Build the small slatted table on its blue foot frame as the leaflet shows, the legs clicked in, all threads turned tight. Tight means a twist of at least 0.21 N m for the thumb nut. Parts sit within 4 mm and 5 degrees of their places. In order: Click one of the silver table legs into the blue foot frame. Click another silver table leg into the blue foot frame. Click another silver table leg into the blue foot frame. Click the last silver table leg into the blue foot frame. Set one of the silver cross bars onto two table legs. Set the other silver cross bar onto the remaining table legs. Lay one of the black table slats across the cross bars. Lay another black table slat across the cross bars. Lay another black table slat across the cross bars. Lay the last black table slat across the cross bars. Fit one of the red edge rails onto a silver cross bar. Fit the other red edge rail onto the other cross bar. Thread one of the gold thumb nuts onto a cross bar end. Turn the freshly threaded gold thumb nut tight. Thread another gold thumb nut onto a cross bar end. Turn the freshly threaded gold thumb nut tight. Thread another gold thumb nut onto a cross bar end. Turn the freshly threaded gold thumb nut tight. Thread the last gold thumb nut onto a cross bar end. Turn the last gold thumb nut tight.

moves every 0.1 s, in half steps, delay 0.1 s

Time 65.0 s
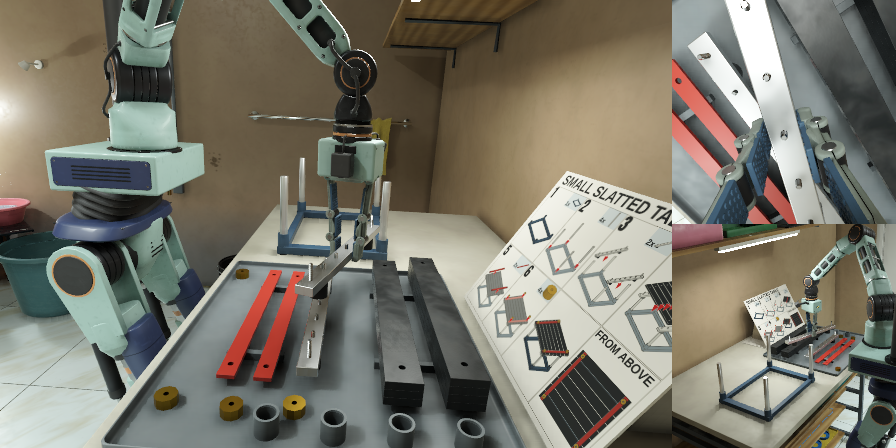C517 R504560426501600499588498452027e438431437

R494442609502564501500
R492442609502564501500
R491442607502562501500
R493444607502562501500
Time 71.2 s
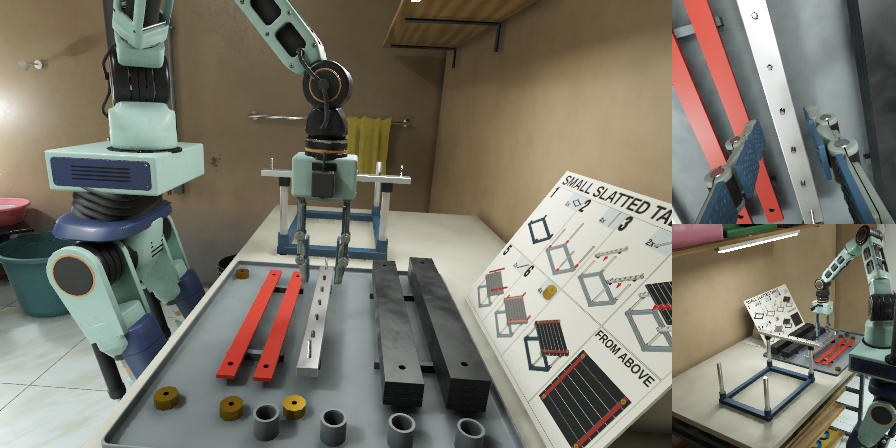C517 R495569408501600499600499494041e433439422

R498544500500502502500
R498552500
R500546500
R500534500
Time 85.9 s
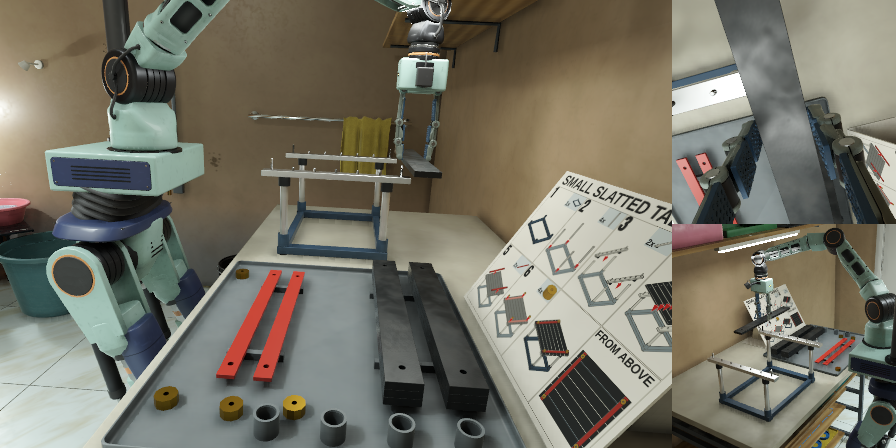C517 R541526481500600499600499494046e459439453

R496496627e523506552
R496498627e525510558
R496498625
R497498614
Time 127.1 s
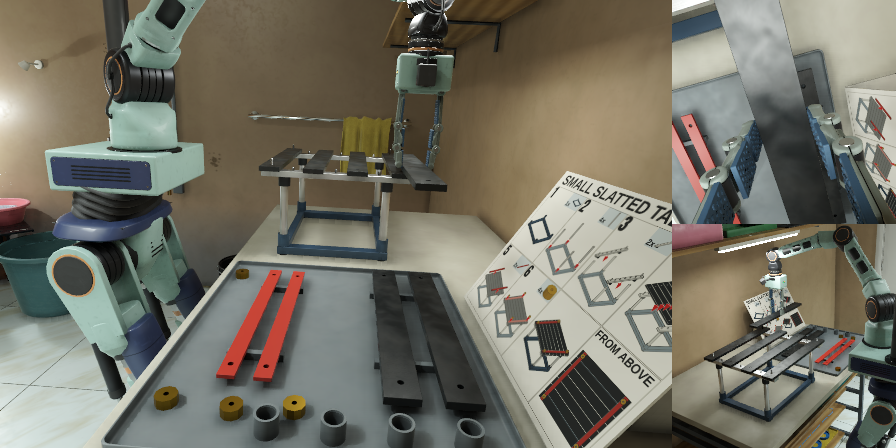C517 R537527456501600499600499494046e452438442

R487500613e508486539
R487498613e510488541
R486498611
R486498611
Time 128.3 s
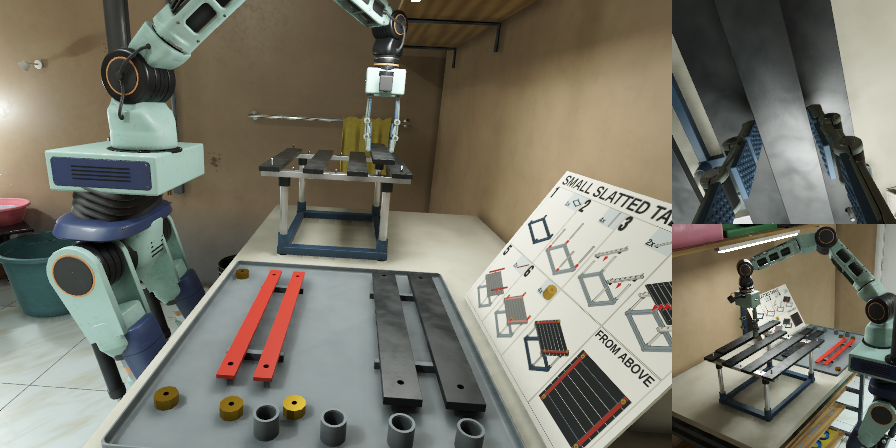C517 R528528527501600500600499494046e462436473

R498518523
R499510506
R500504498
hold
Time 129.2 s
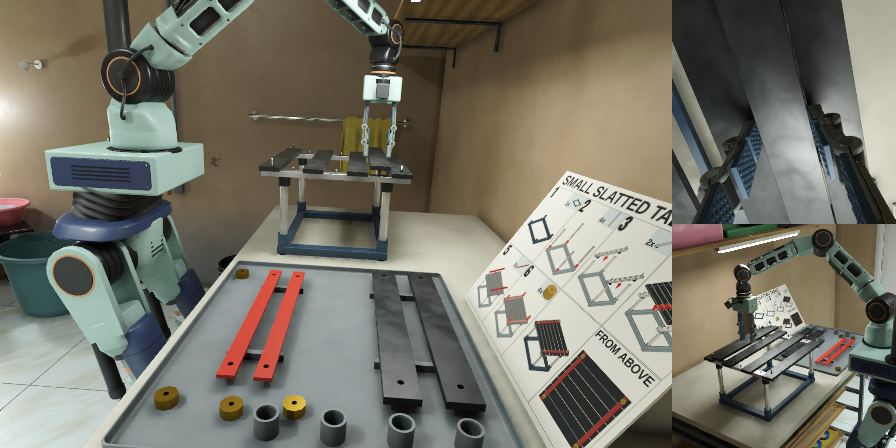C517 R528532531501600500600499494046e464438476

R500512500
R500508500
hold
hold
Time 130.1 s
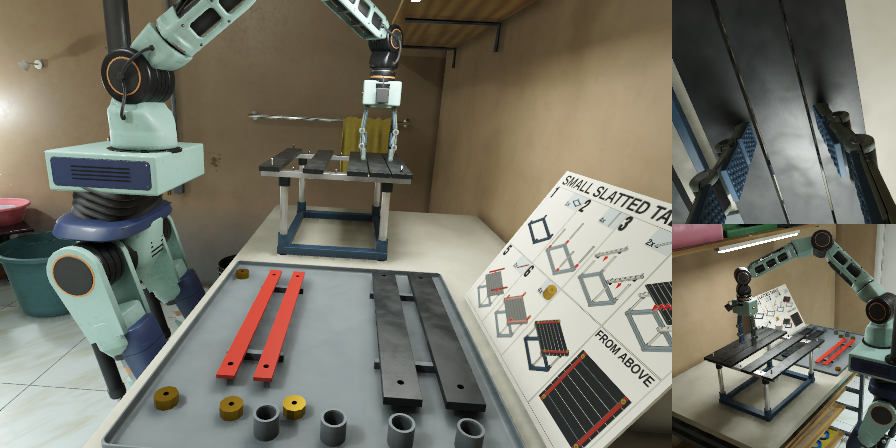C517 R528534531501600500600499494058e464439477

hold
R499482496
R501466485
R506470451
R510488417
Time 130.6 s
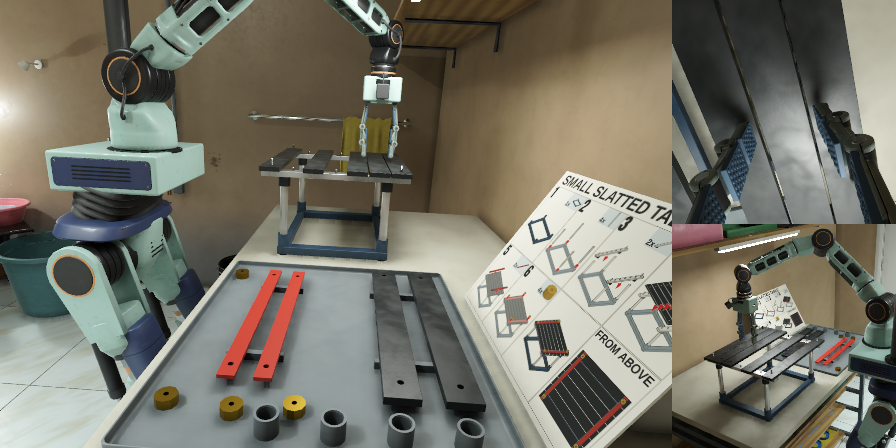C517 R528530529501600500600499494058e462436474

R513498396e484492442
R512498392e484496442
R514498389e483496447
R514498389e482498451
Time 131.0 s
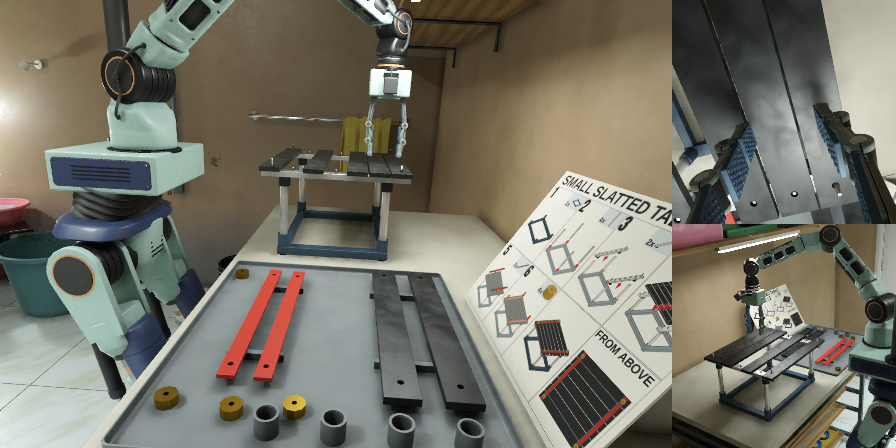C517 R531529507501600500600499494058e458435462

R513500387e484500450
R514504389e487504454
R513518394e491512455
R513532396
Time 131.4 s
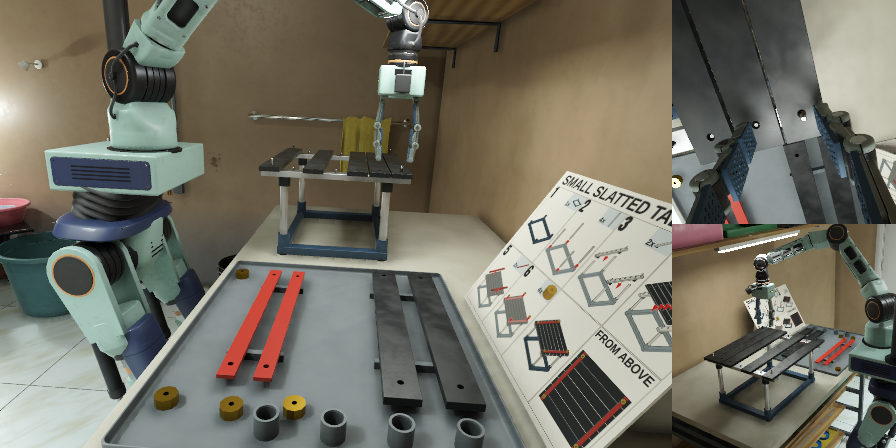C517 R534529483501600500600499494058e455436451

R512540398
R512544398
R512546400
R512548400
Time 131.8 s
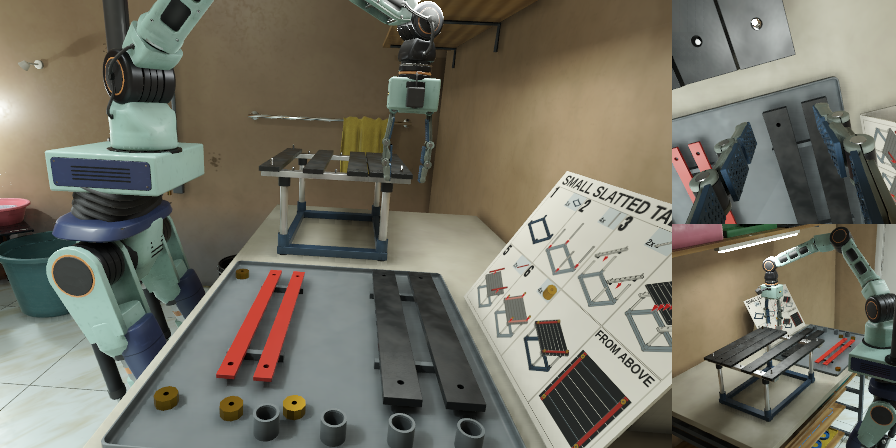C517 R536538460500600500600500494058e455442442

R512548400
R512548400
R512548400e506548457
R512548400e506552459
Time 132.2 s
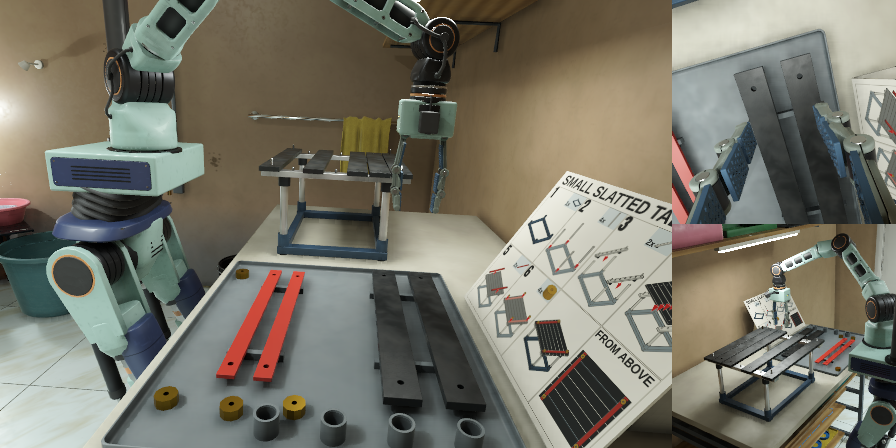C517 R539549438500600500600500494058e457451433

R512548398e510554465
R513546402e511556468
R511544411
R509538421
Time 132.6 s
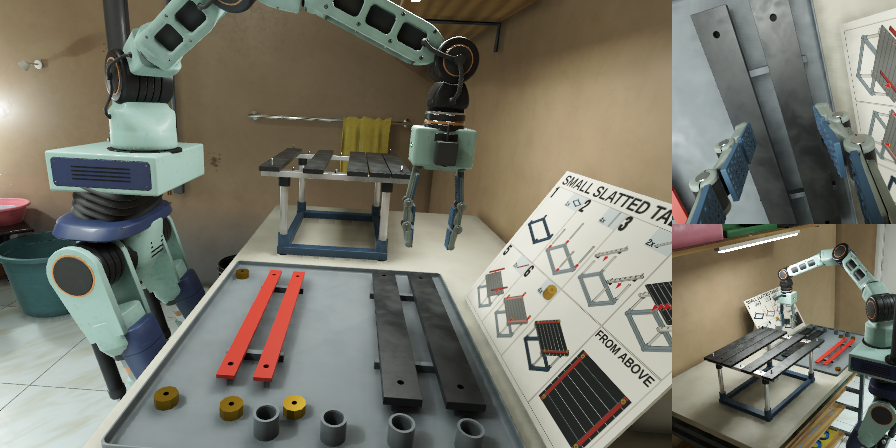C517 R541559417500600500600500494058e459464426

R507526445
R505518464
R503510481
R502504491
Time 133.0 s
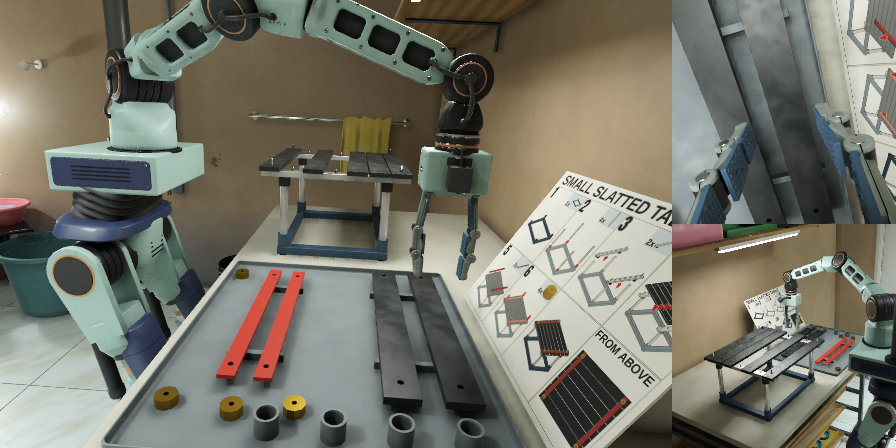C517 R542564406500600500600500494058e460470424

hold
hold
hold
R500518500
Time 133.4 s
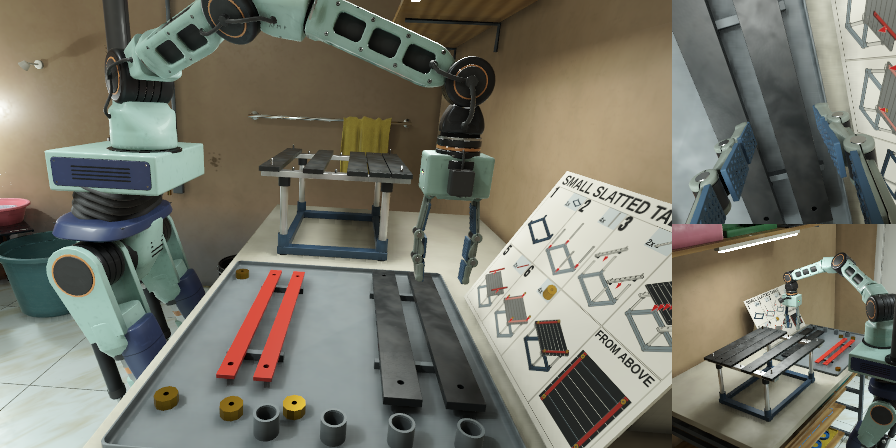C517 R542565405500600500600500494058e460470424

R500538500498500500500
R500556500
R502564500
R501558498
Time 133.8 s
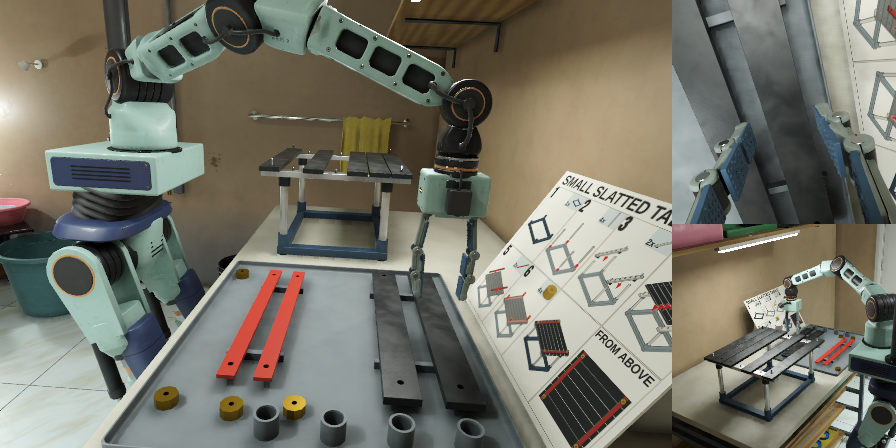C517 R543573405500600499600500494058e462474424

R500544500
R498530500
R500520500
R500510500
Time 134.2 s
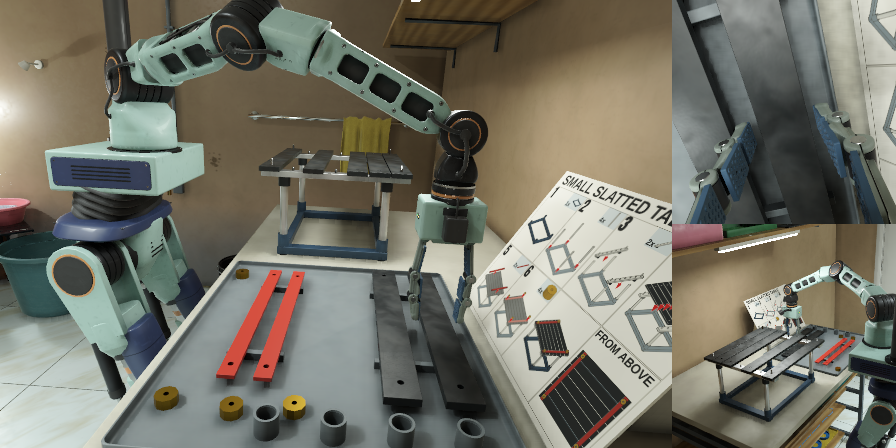C517 R543583405500600499600500494058e464480424

hold
hold
R500500500
R500502500500500500477
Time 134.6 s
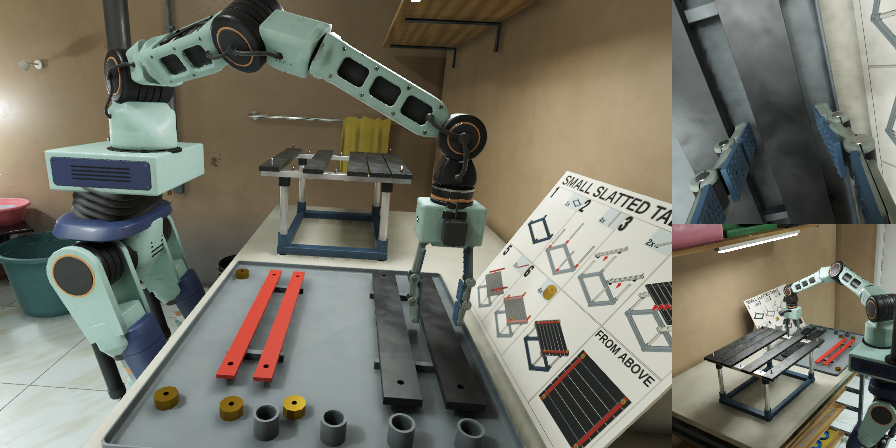C517 R543583405500600499600500494058e464480424

hold
hold
hold
hold
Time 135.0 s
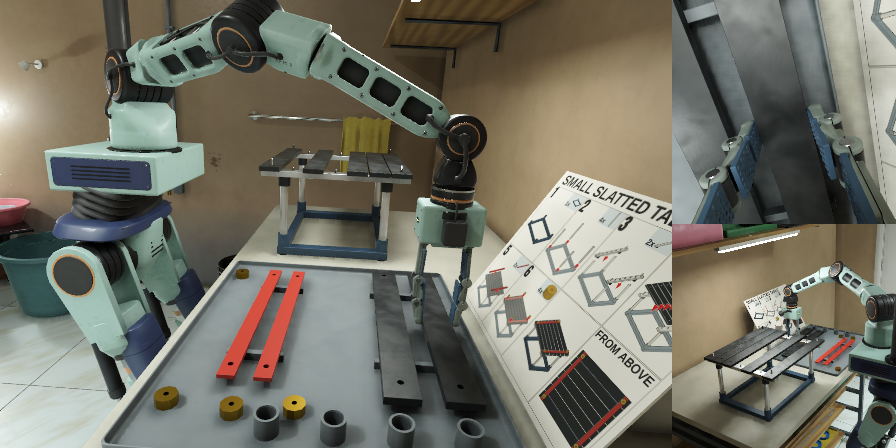C517 R543583405500600499600500494046e464481424

hold
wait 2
R500478500
R500454502
R498424509
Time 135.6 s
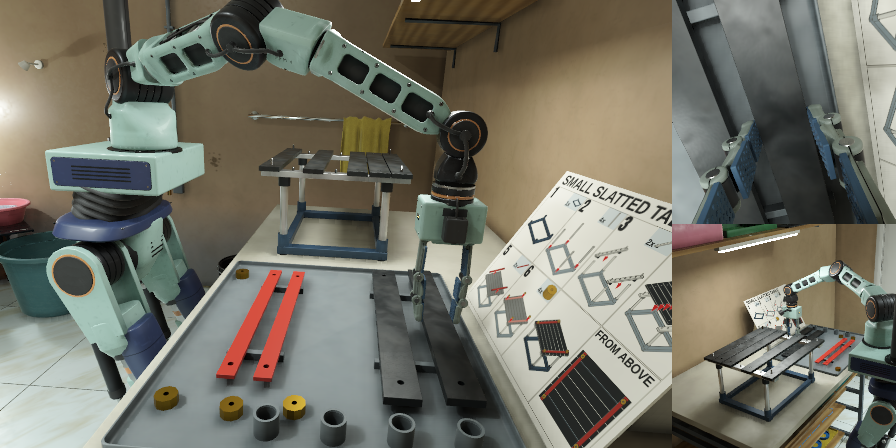C517 R543580405500600499600500494046e463480424

R493406520e479440499
R491388529
R490380533
R490374535
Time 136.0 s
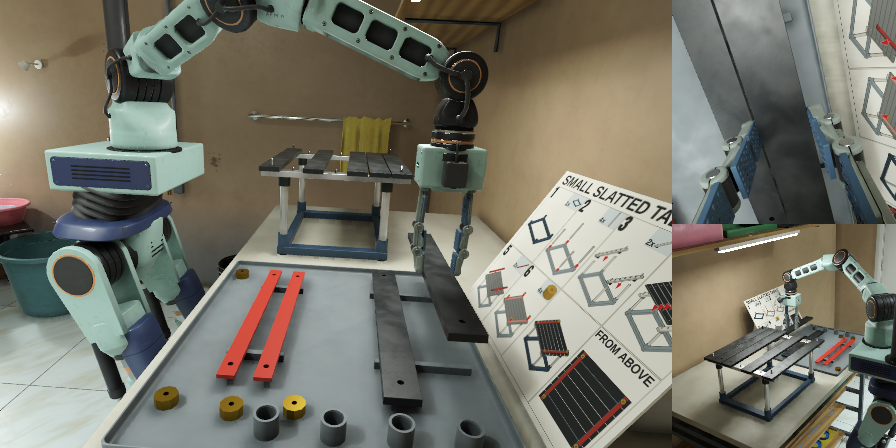C517 R541556410501600498600499494046e457462426

R487376540
R486382551
R481396564
R471430592e468440529
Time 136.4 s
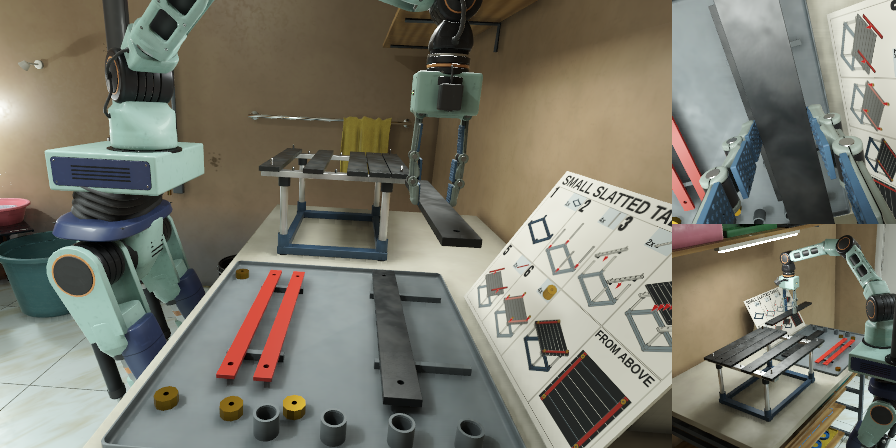C517 R538531421501600498600499494046e451446432

R464468614
R461490625
R461496625
R459500626
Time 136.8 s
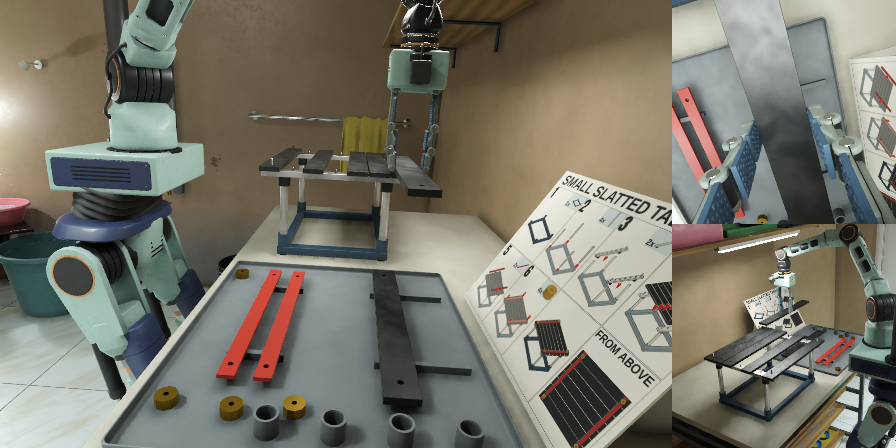C517 R530527447501600498600499494046e445434440

R459500627
R461498625e491472537
R461500625
R460502623
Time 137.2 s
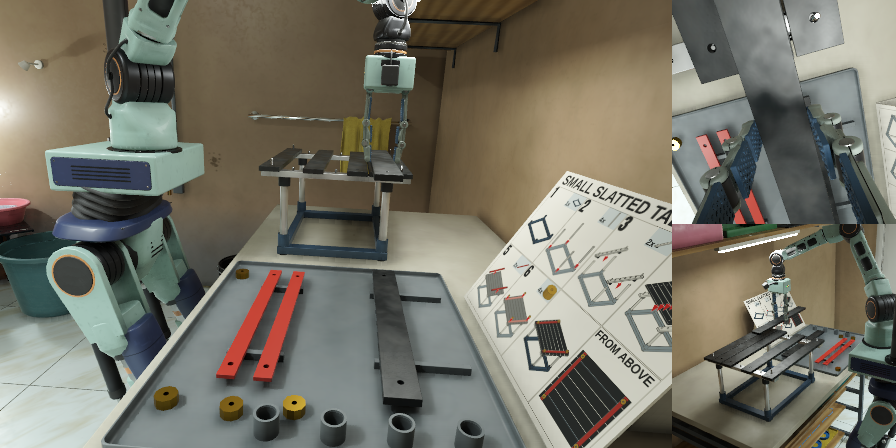C517 R521527474501600498600499494046e443427449

R459502626
R459504626
R460504623
R460504623
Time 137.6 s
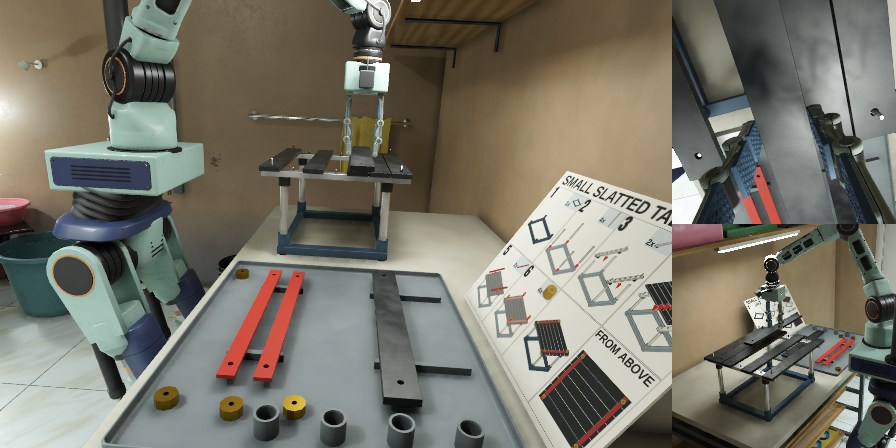C517 R514528498501600498600499494046e443424458

R462504623
R464506614e519506543
R469506598e519508536
R477508572
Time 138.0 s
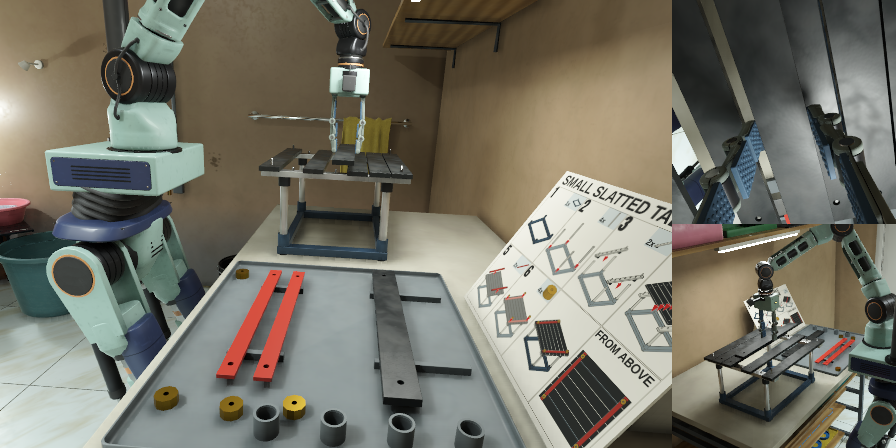C517 R505529526501600498600499494046e448424471

R485508549
R494508524
R498506507
R500504500
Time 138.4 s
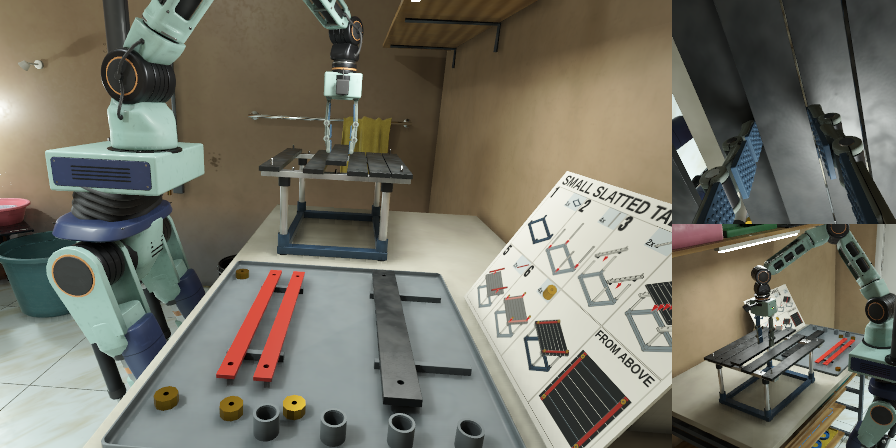C517 R503531533501600499600499494046e449425474

hold
hold
hold
R500504498
R498510499
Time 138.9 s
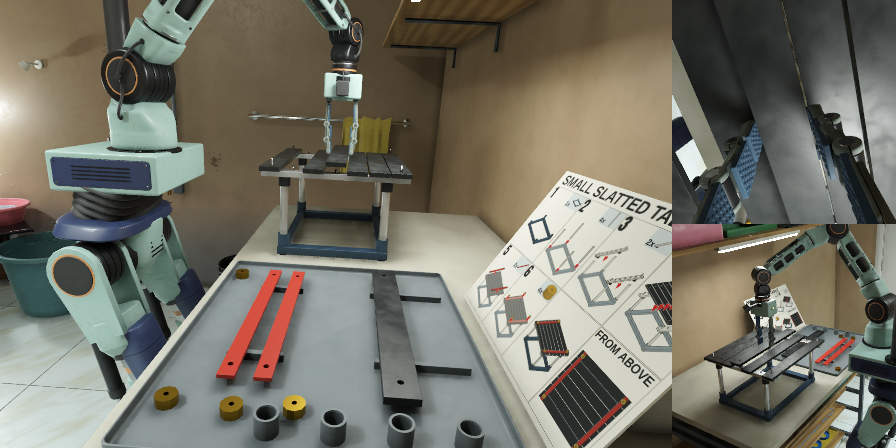C517 R503531533501600499600499494046e450425474

R498516500
R500514500
R500508500
hold
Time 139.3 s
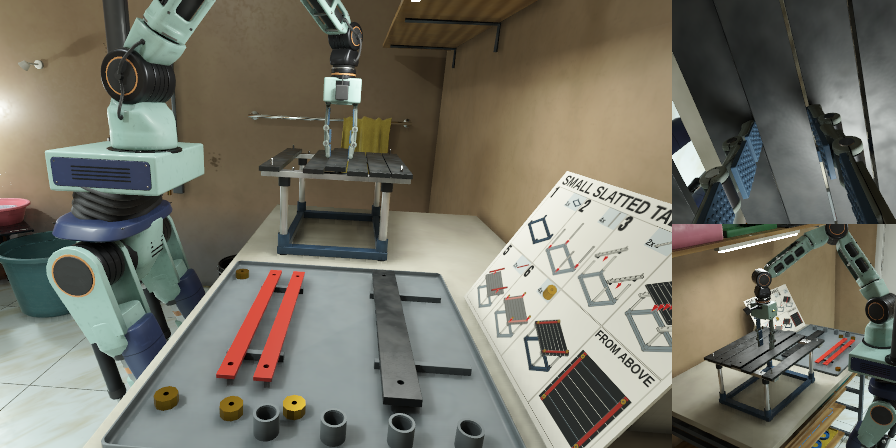C517 R503534533501600499600499494046e451426474

hold
R500500500500500500512
hold
hold
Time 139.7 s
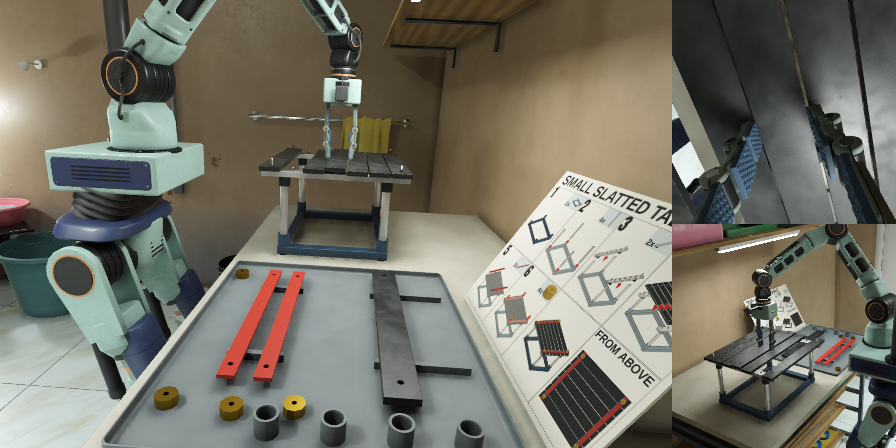C517 R503534533501600499600499494053e451426474

hold
hold
hold
R501482498
R503468487
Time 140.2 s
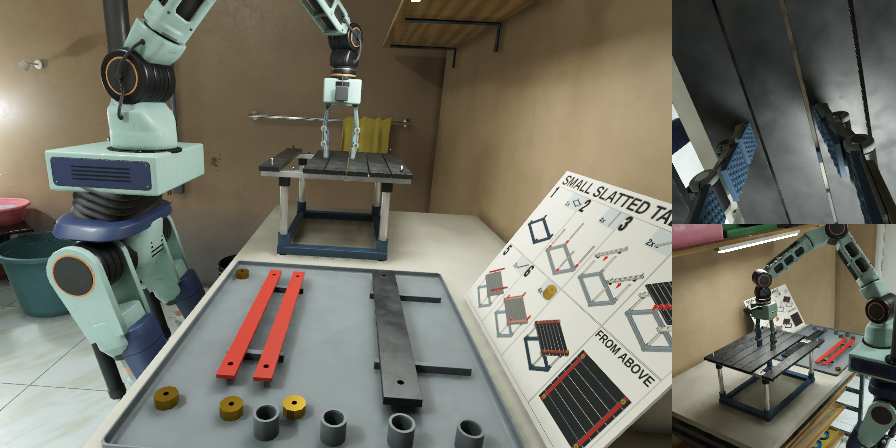C517 R503534533501600499600499494058e450426474

R507474455
R513494419
R518504390
R521504377e475494440
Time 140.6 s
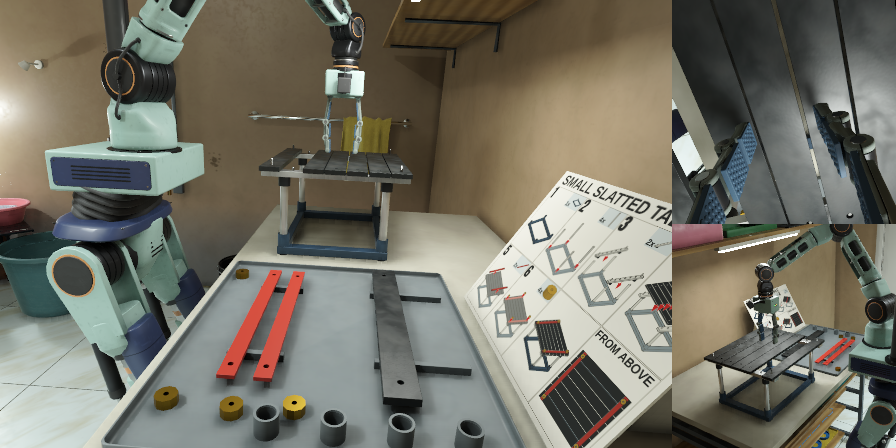C517 R505530521501600499600499494058e444423467

R523504375
R522506373500500500500
R520508373
R522510373
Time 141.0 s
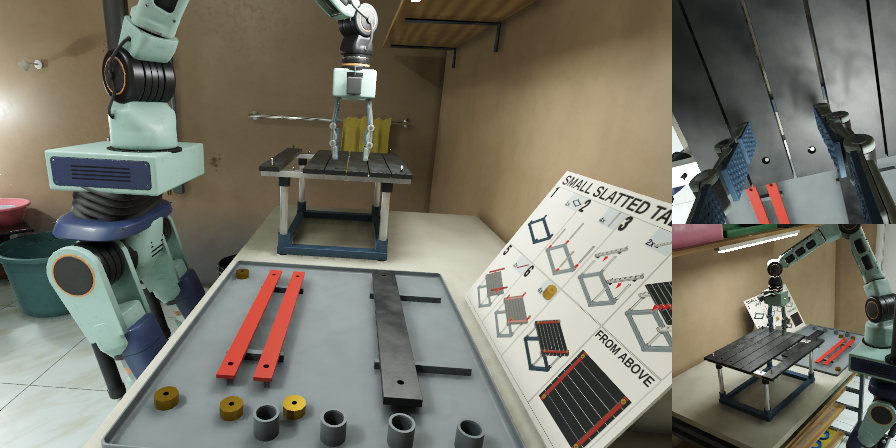C517 R510531493501600500600499494058e439423455

R523516375
R521526377
R522534379e505530443
R520544382
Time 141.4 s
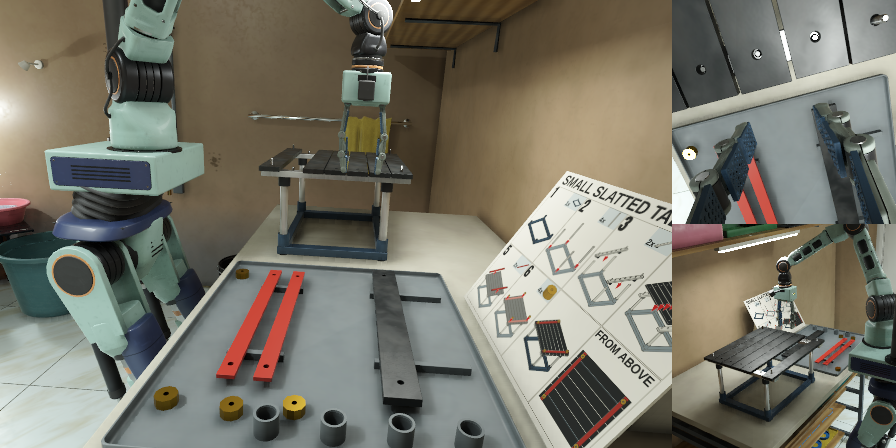C517 R514536466500600500600500494058e439427443

R519552384
R519556386
R520558388
R520558390
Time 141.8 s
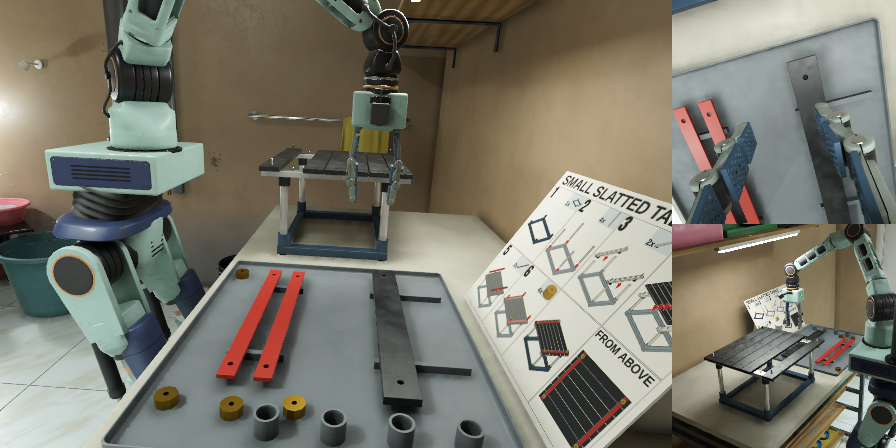C517 R518545443500600500600500494058e441434434

R520558390
R517554395e513562453
R516548405
R513538427
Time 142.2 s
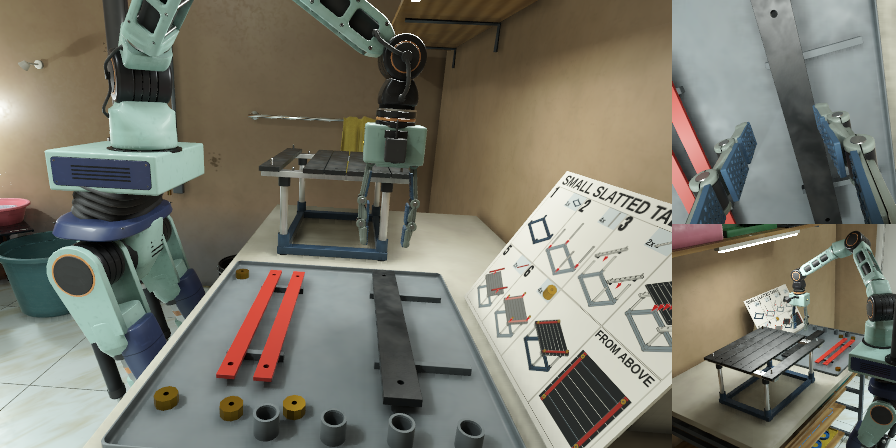C517 R522559417500600500600500494058e445451422

R510526450
R507516469
R504508483
R502504491
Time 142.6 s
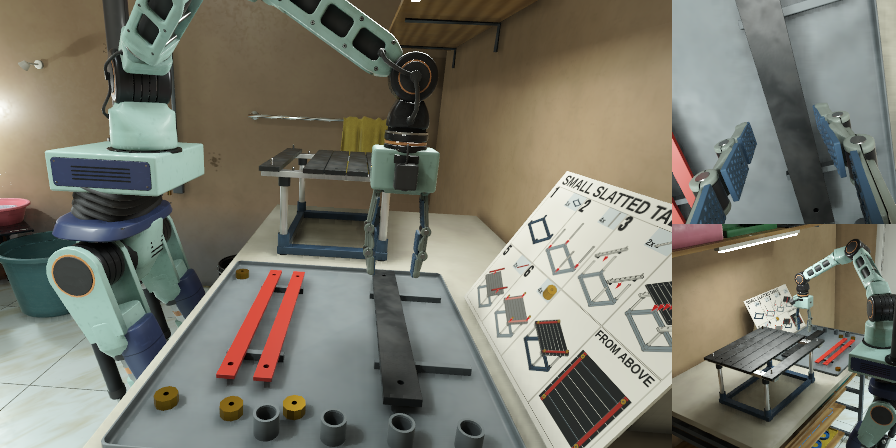C517 R524564407500600500600500494058e446456419

hold
hold
hold
R500518502
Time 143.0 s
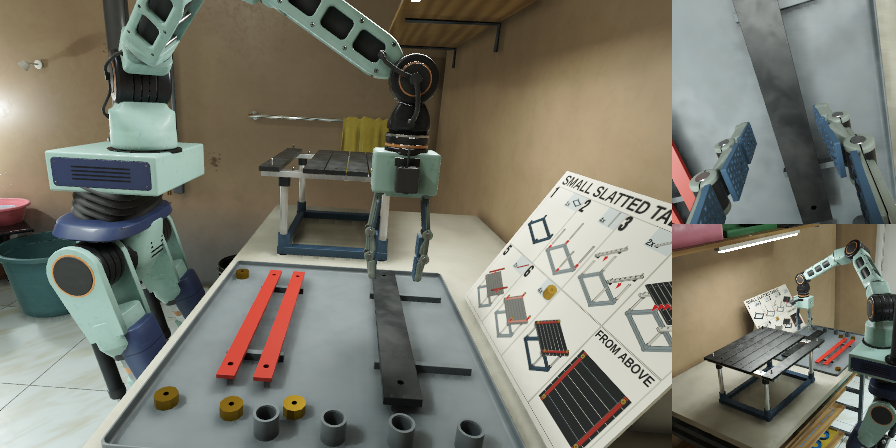C517 R524565406500600499600500494058e446456419

R500538502
R500556500
R500562498
R500558500
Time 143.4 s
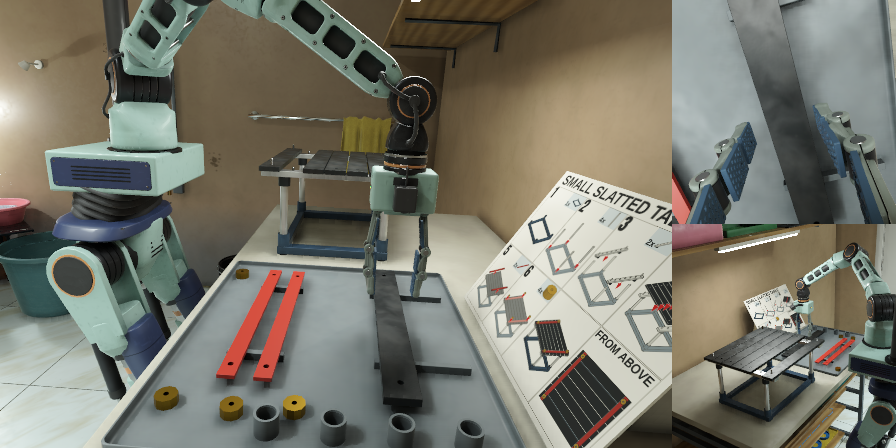C517 R524576406500600499600500494058e449462418

R500544502
R500530500
R500520500
R500510500
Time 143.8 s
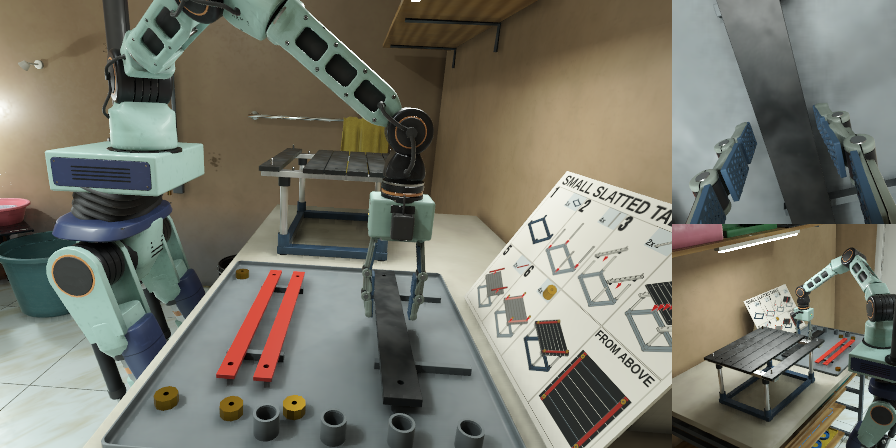C517 R524583406500600499600500494058e451466417

hold
hold
hold
R500500500500500500477
hold
